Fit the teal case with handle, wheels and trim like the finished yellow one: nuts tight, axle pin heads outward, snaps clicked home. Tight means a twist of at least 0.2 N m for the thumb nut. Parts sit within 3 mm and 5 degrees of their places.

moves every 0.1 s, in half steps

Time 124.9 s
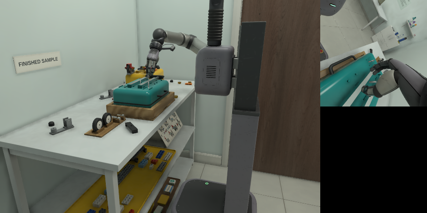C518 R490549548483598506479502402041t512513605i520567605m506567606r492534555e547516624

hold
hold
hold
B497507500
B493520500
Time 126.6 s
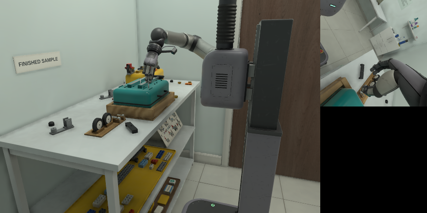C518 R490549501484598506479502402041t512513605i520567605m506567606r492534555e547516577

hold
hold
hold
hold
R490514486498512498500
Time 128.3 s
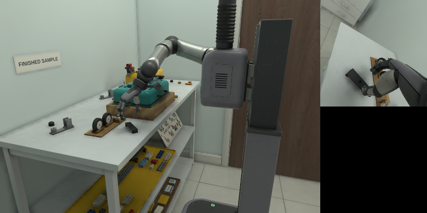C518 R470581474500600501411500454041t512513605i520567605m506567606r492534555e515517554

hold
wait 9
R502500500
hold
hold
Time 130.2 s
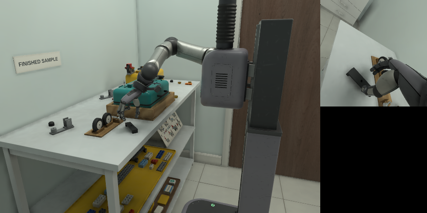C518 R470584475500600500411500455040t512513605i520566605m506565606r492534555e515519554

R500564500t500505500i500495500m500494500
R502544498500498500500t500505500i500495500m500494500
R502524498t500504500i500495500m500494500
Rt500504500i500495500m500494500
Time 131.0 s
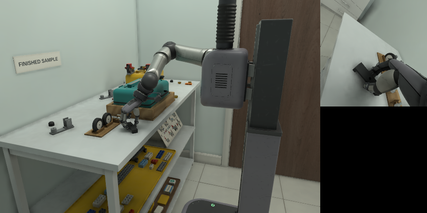C518 R470593475500600500411500454021t513520605i520554606m506554606r492534555e513523553

Rt501510498i499497499m499494498r500500499
Rt502517496i499495498m499492497r500500497
Rt502520495i499492498m500490497
Rm500490496r500500498
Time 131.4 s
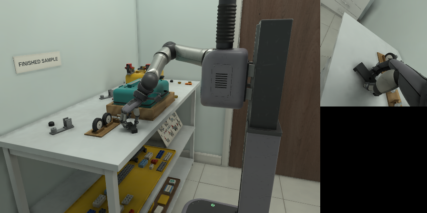C518 R470593475500600500411500454019t513522605i520554605m505553606r492534553e513523553

Rr500500498
Rt501518495r500500498
Rr500500498
hold
Ri499492497r500500498
hold
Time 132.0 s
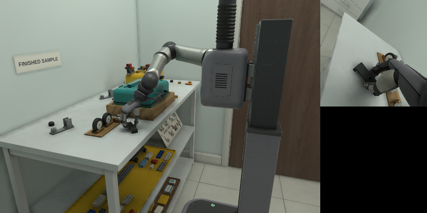C518 R470593475500600500411500454019t513522605i520554605m506553606r492534549e513523553

hold
R500478500t500518494r500501499e505494505
R501458506500498500500
R501442516500494500500
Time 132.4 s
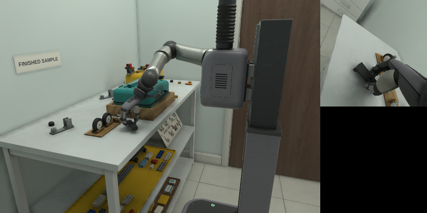C518 R470589475500600500411500453019t512522605i520554605m506553606r492535548e514523554

R503436529500490500500r500501499
R504422556500480500500
R505404582500472498500e583458570
R508388603498464500500e602470579
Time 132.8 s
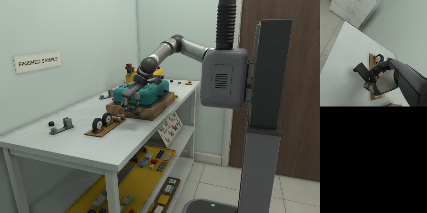C518 R470576485500600501417501444019t512522604i520554605m506553606r492535547e522515561

R508382613498460500500e604488576
R508388623498456500500e600506567
R511398632500452500500e589522557
R511412642500448498500e575530546
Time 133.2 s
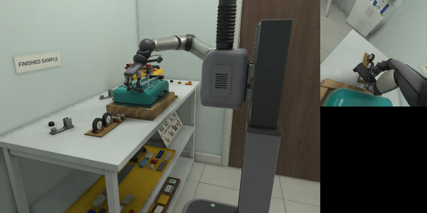C518 R471558507500600500433500425019t512522604i520554605m506553606r492535547e539515573

R512428648500446498500
R511446650498444498500
R512466646498446500500
R510486626500454500500
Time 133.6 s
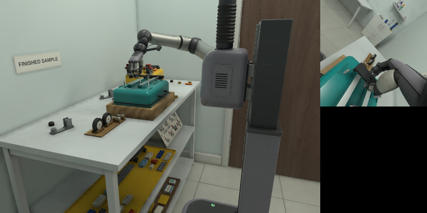C518 R473549531500600499459499409019t512522604i520554605m506553606r492535547e548519578

R509504599500464500500
R505522564502476498500
R504532535
R502528513502494498500t502518495r500501499
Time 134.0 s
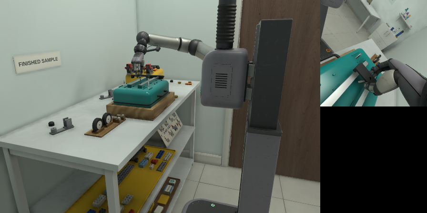C518 R474553542501600500471500404019t512522604i520554605m506553606r492536547e549522579

hold
hold
R500500498
hold
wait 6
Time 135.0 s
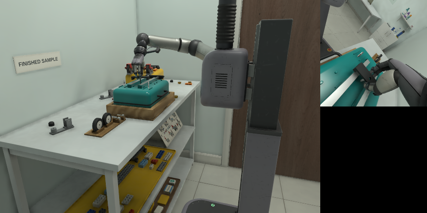C518 R474554543501600500472500404019t512522605i520554605m506553606r492536546e549522579

R501502496502504502500
R501506494503506507500
R503506494503506507500
R503502496503504505500
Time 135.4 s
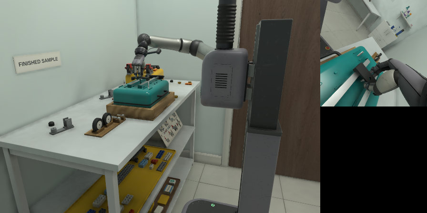C518 R474555542498600501469501405019t512522605i520554605m506553606r492536546e550522580

hold
R500502498
R500504498
R500506498
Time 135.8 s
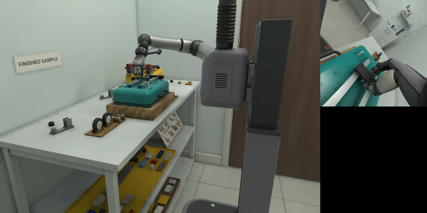C518 R474556542498600502469501405019t512522605i520554605m506553606r492536546e551522580

hold
R500504498
Re498510502
Rt501509497i499496500m500496499
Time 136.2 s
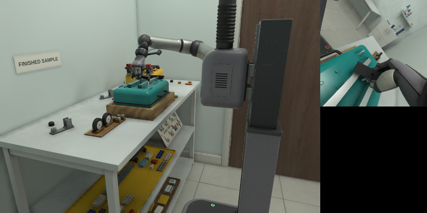C518 R474556543498600502469501405000t513533602i519547603m505545602r492536546e551523580

hold
hold
Rt502510497i500496499m499497499
Ri500495498m499496499
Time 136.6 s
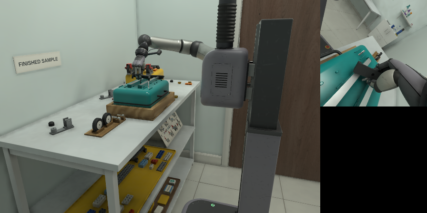C518 R474556543498600502469501405000t513533602i519546604m505543603r492536546e551524580

hold
Rt502511496m500496499
hold
hold
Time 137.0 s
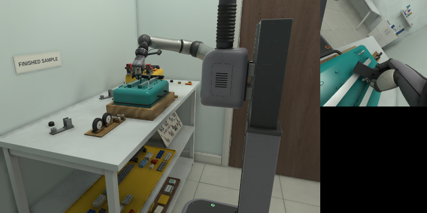C518 R474556543498600502469501405000t513534603i519546603m505542603r492536546e551524580

R500498498t502512496i499495499
hold
Rm500496499
Ri499494498
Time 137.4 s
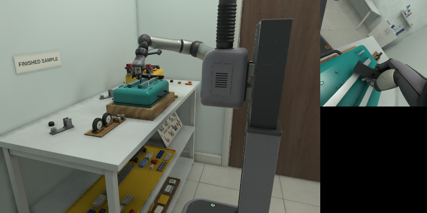C518 R474556543498600502469501405000t513534603i519546604m505542604r492536546e551524580

Rm500496498
Rt501505498i499497499m500498499
Rt500499500i500501500m500501500
Rt500498500i500502500m500502500
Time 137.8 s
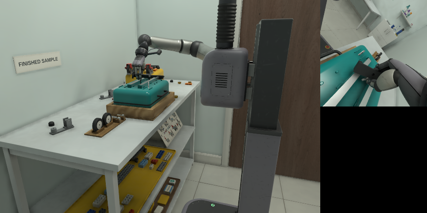C518 R474556543498600502469501405000t513533603i520546604m505543604r492536546e551524580

Rt500497500i500503500m500504500
Rt500497500i500504500m500505500
Rt500489501i500510501m500513501r500499503
Rt500482501i500517501m500520501r500499504
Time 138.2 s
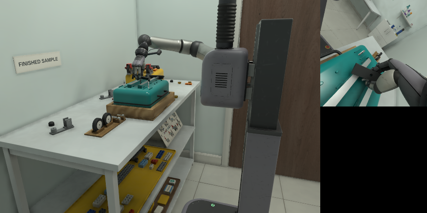C518 R474556543498600502469501405015t512525604i520554605m505553605r492536548e551524580

Rt500485501m500517501r500499505
Rr500499505
Rt500496500i500503500r500499504
Rr500499503
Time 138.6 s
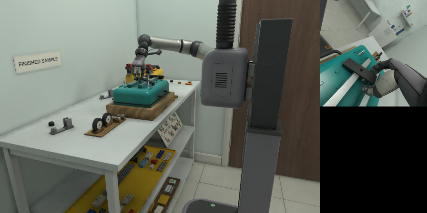C518 R474556543498600502469501405040t512513604i520566605m505566605r492534553e551524580

Rm500501500
Rr500500501
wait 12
R501498496
hold
hold
hold
R509500494501496504500
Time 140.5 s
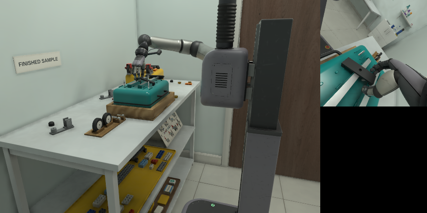C518 R474556542498600502469501405041t512513604i520566605m505567605r492534555e551524580

R520502489502492511500
R528504489503490517500
R533502488503488519500
R533502488503488519500
